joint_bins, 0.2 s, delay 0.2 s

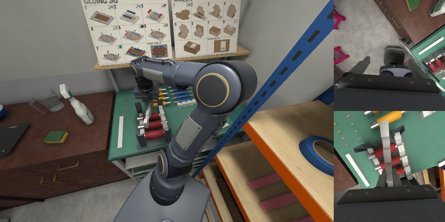R joints 41 -10 22 108 -17 75 48, 310 -366 205, 1 -3 -100, -89 -46 1, 16. L joints -27 25 0 48 -19 114 20, 458 146 391, 0 0 -100, 0 -100 0, 110. Torso joints 477. Base. Head -58 49. Camera 13 -67 638, 35 -56 -75, -85 -53 0

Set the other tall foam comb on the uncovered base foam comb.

119 139 138 124 124 131 129 32 128 128 128 128 128 128 128 255 128 128 128 128 128 128
